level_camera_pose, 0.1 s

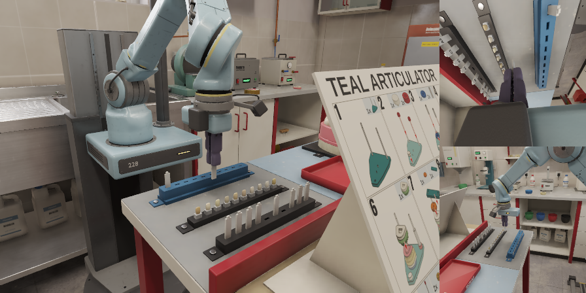R -10 187 496, 0 100 0, -61 0 79, 2. Base. Camera 283, 0 32 95, 100 -1 0
R498547374500600500439500579002 B500500500

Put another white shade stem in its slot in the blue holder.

R487547378500600500439500579000
